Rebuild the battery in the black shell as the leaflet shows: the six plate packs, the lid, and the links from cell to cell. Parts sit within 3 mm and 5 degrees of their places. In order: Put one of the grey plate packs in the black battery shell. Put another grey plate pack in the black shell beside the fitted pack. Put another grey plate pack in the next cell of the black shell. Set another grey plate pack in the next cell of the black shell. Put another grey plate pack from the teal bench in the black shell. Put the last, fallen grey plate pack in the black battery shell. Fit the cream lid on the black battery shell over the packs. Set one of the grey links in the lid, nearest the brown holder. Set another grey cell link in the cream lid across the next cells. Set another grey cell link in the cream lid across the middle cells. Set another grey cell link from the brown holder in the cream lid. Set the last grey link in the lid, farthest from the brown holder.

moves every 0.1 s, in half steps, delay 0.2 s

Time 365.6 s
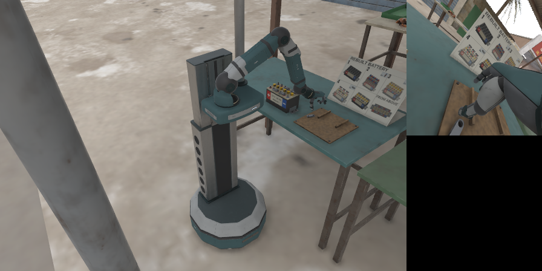C538 R661757634525597508592474529049t515503624i515590626m506544574e586634606

R499530498
R501520492500502500500
R504510482500504500500
R506504474500506500500
R508502470500506500500
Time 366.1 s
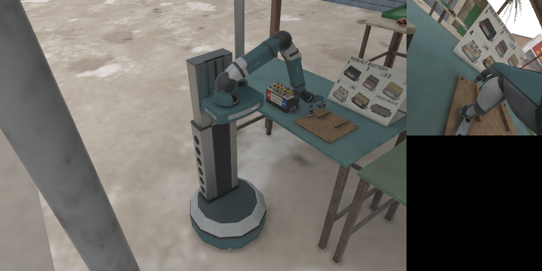C538 R662764633525597508592474528049t515503624i515590626m506544574e589640607

R506500468500506500500
R502498466500506500500
R495498466500506500500
R492500469500506500500
R488500469
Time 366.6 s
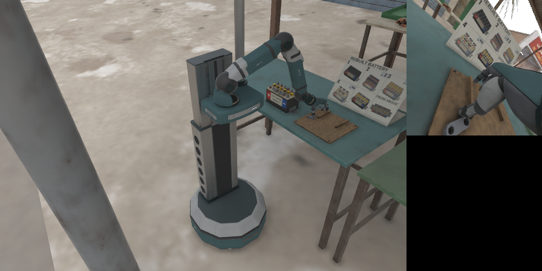C538 R663764625525597506594474523049t515503624i515590626m506544574e591640603

R482500471500504500500
R481500477500504500500
R484500485
R490500490
hold
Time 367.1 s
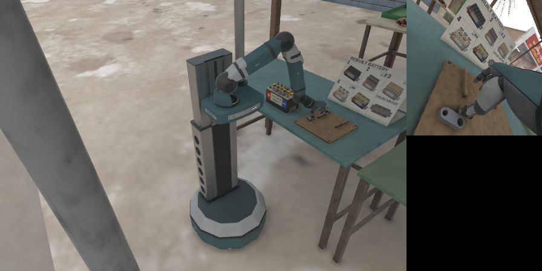C538 R659764617525597505595474519049t515503624i515590626m506544574e590638599

hold
hold
R498488501t500504497i500493491
R496474501501500502500t501510489i501489484
R481460501503504510500t500511483i501490484
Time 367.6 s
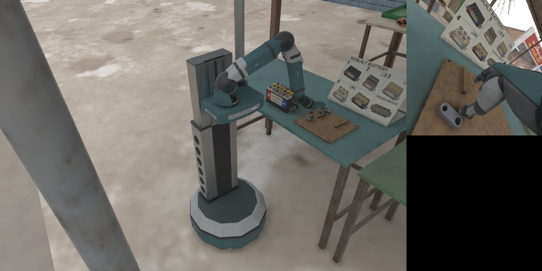C538 R658763616525597505595474519046t516505624i515587624m506544574e590637599

R467454502505506521500t500509486i501492491
R457472502506508525500t500509492i501491497
R454498504506510525500t500504499i500499499
R459528505506510525500t501507498i501494498m500500498
R465546503505508521500t500502500i500497500m500499500
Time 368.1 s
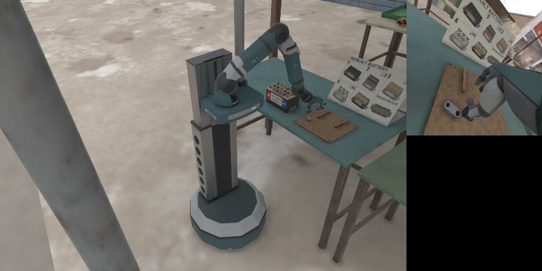C538 R650756617511599508598488513023t516520607i517572608m506544574e583627598

R480542503501504512500t500502499m500500501
R491528501501502504500t500501500
R498516501t501503499i501495499m500500499
R500508500500500500500t500501500i500499500m501500500
Ri500501500
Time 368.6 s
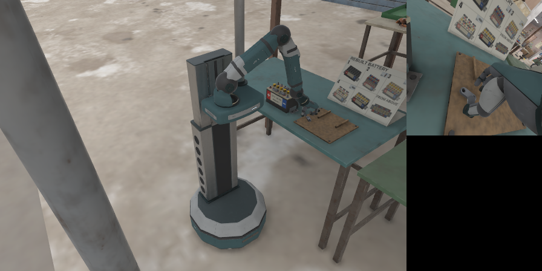C538 R643765618499599511600500507016t517525606i517568608m506544574e586631600

Rm500500501
hold
hold
R500508500
R502516499
R502522499
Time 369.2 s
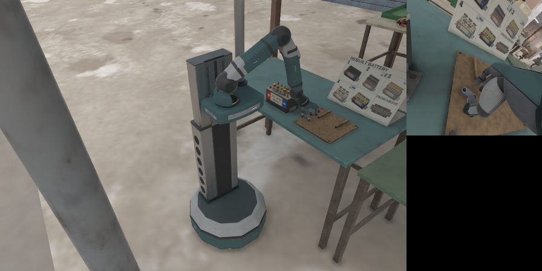C538 R643766618499599511600500507016t517525606i517569608m506543574e586631600

R499524498
R500520500
R500516500
R500508500
hold
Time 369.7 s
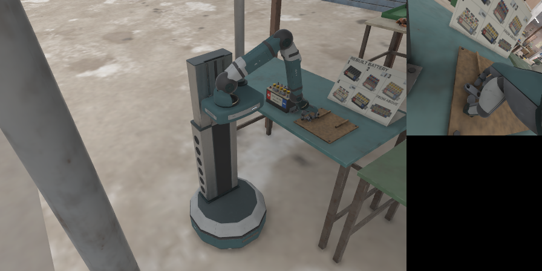C538 R643772618499599511600500507016t517525606i517569608m506543574e589635600

hold
Rt501505500i500495500
hold
Ri501495500
Ri500495500
Rt500501500i500495500
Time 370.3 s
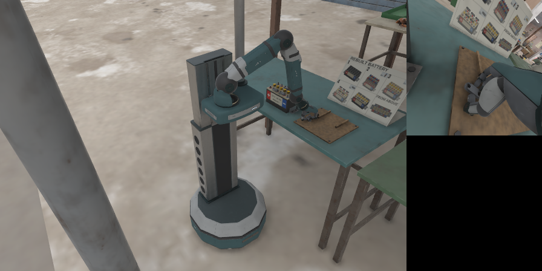C538 R643772618499599511600500507011t517528606i517566608m506543574e589636600

Rt500502500i500495500
Rt500501500i500499500
Rt500501499i500499499m500500499
Rt500502498i500497498m500500497
Rt500502499
R500502500503504500500t501503499i501496499m500500497
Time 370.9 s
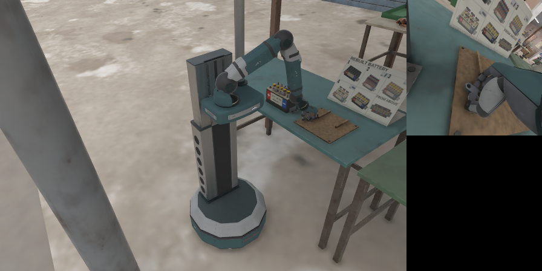C538 R643772618499599511600500507007t517530606i518561608m506543574e589636600

R499502498510512500500m500500497
R499500498513516501500t500502499m500500497
R499498498513516501500m500500497
R499490498510512500500m500500497
R500480500504506499500
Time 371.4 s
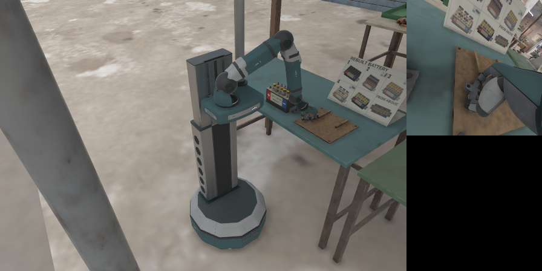C538 R643772618500598517600500498005t518532606i518561608m506544569e589637600

R500480500m500501498
R500488500
hold
hold
hold
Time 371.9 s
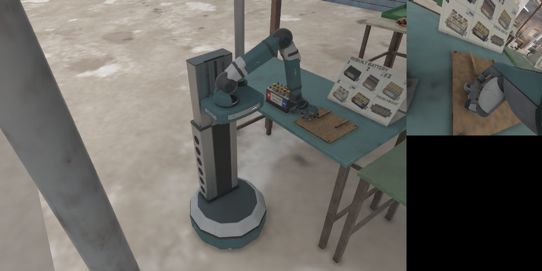C538 R643769618501598521600500494006t518532606i518561608m506545565e588634600

R499492498e500492500
R500478500e500478500
R500464500e500464500
R498452501e497454500
R500446500e494448499
R500450500e496452498
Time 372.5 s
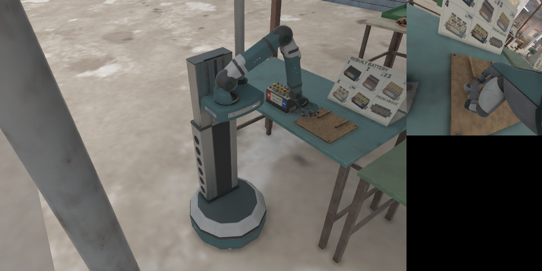C538 R643764618501598521600500494006t518532606i518561608m506545565e588629600

R499458498e500458500
R500460500e500460500
R500462500e500462500
R500462500e500464500
R500464500e500464500
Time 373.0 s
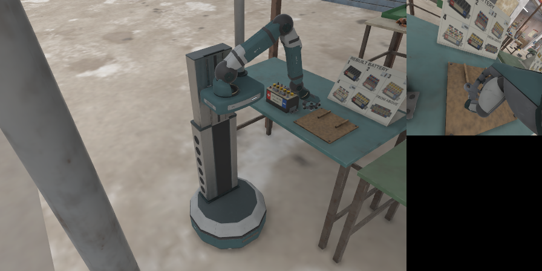C538 R643751618501598521600500494006t518532606i518561608m506545565e587616599

R500464500e501464502
R498472501e507470502
R500486500e507484502
hold
hold
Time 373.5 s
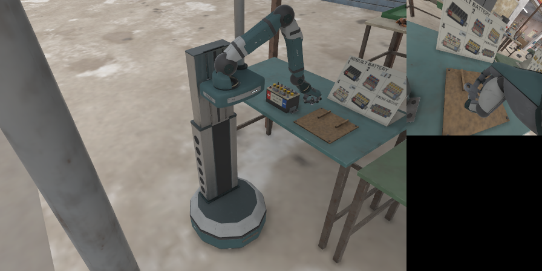C538 R643741618501598521600500494006t518532606i518561608m506545565e588607600

hold
R497498500
hold
R496498508500498500500
R491496521500496500500
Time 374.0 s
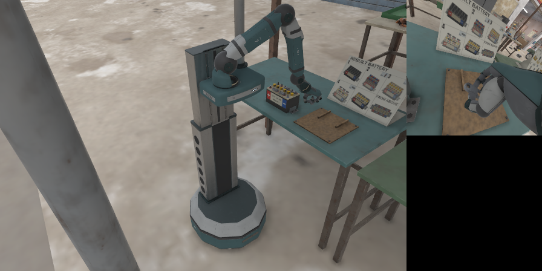C538 R643741618501598521600500494006t518532606i518561608m506545565e588606600

R480496544500490500500
R471494568500482500500
R462492587500478500500i501495497m500500499
R456492599500474500500
R453492606498472501500
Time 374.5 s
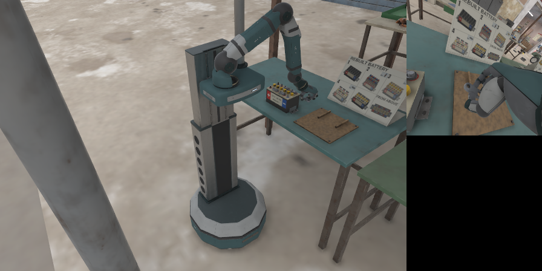C538 R638740629499598520600500504006t518532606i518561608m506545565e585605608

R452494607498474501500
R452494607500474500500
R453492609500474500500
R453492609500474500500
R452492607500474500500
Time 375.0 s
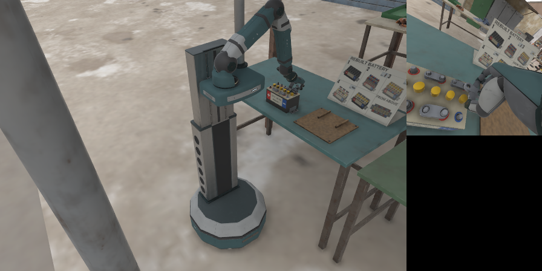C538 R627739654495598518596500527006t518532606i519561608m506545564e579604620

R453492601500476500500
R457494591500480500500
R468500571500486500500
R478508548500490500500
R488514524
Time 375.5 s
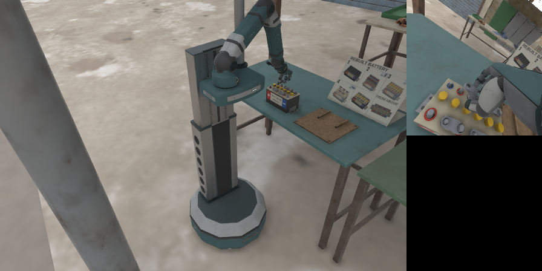C538 R615737681491598515588500548006t518532606i519561608m506545564e570605632

R494514509
R497510502502500499500
R498506501
hold
hold
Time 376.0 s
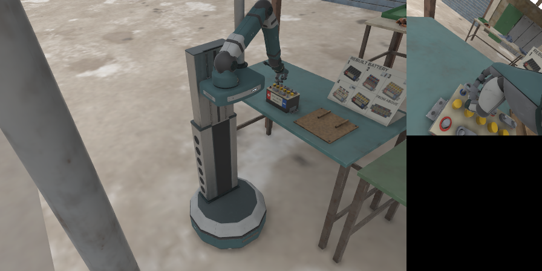C538 R612740688490598515585500552006t518532606i519561608m506545564e569609636

R500504497
R500508497498500501500
R502512499
R500512500
R500510500
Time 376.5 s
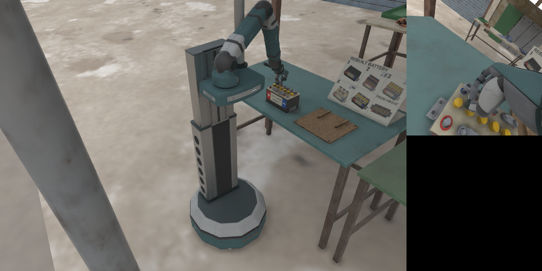C538 R612742688490598515585501552006t518532606i519561608m506545564e570610637

R500510500
R499510498
R499506498
R500502500
hold
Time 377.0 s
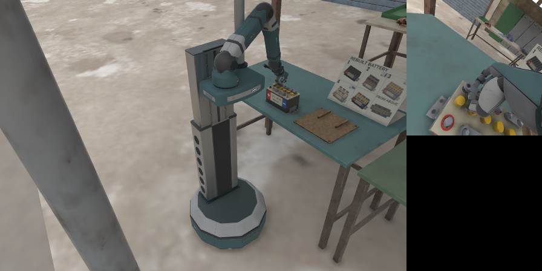C538 R612745688490598515585501552006t518532606i519561608m506545564e571612638

hold
R500500500499498498500t500501500i500498499
Rt499500500i500499500
R500500500500500500500t500498500i500502500
Rt500495501i500504500
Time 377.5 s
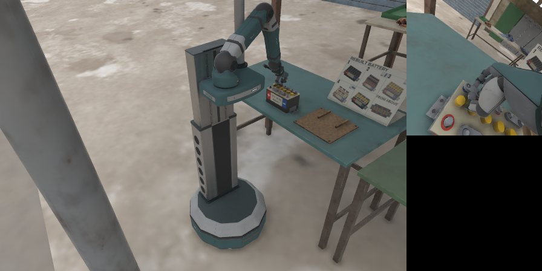C538 R612745688490598514585501553006t519532606i519561608m506545564e571613638

Rt499493500i499508499m500499502
Rt498492501m500499505
Rt497494501i499503500m500500506
Rt497496500m500500506
Rm500500505
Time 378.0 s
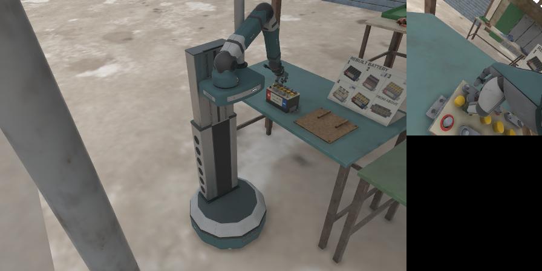C538 R613745688490598514585501553016t519525607i518569608m506544567e571613638

Rt497498499
Rt497499500
Rt496500500
hold
R497492500
R497480500t496501500
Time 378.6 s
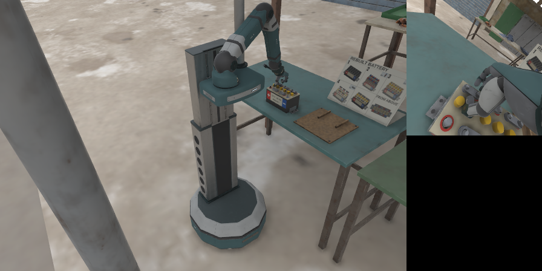C538 R613745688490599514585501553019t518522606i517569608m506544574e571613638

R497470500t497501500
R497466502t501502500
R497472502t503502500
hold
R500498500
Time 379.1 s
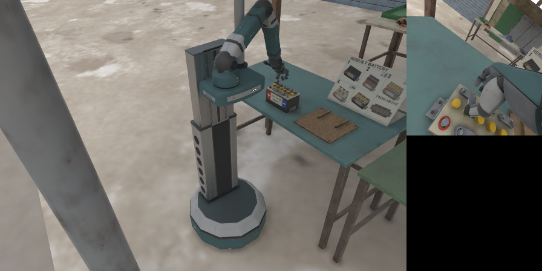C538 R612739687490598514585501553017t515524606i517569608m506544574e569608636

hold
hold
R500492490500502500500t498490503i498512503
R501484477500504500500t497484511i498514509
R502472462500506500500
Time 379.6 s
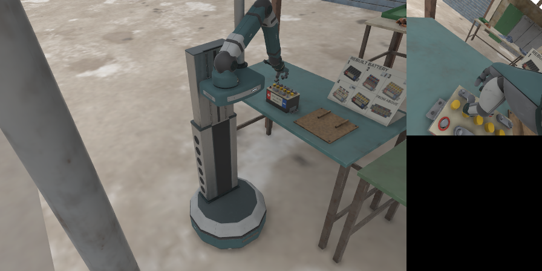C538 R612738687490598514585501553017t517525606i517569608m506544574e569607636

R501462447500508500500t498492506i500507505
R501458440500510500500t498497502
R502458439500510500500i500502501
R504458440500510500500t502500500
R503460443500510500500t502500500
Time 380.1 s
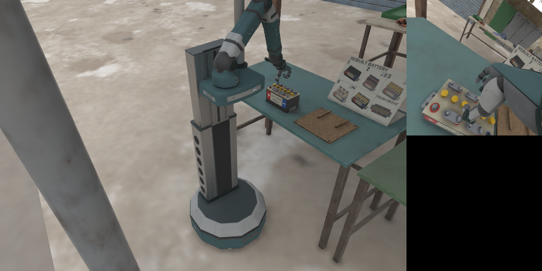C538 R613729675491598515589501546041t513508617i515585618m506544574e567598628

R503470456498508501500
R502482469498504501500
R501492484
hold
R502500499500500500500
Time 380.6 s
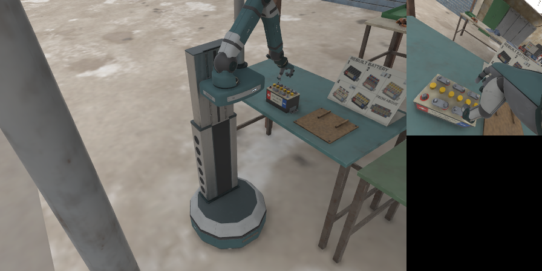C538 R613720663493598516592501540041t515508617i515586618m506544574e563589619

hold
hold
hold
hold
hold
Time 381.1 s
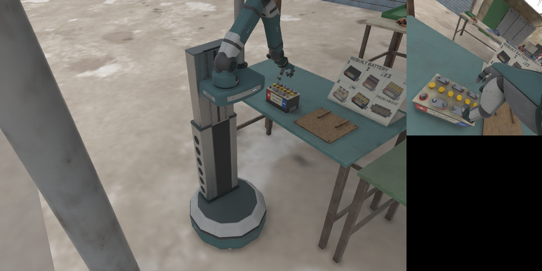C538 R613720663493598516592501540041t515508617i515586618m506544574e563589618

hold
hold
hold
hold
hold
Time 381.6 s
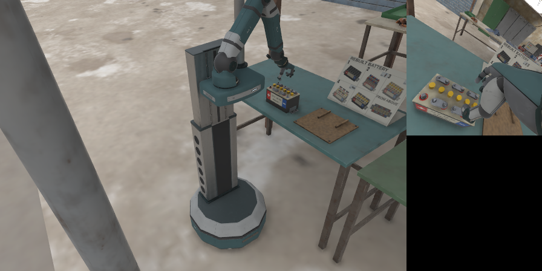C538 R613720663493599516592501540041t515508617i515586618m506544574e563589618

done
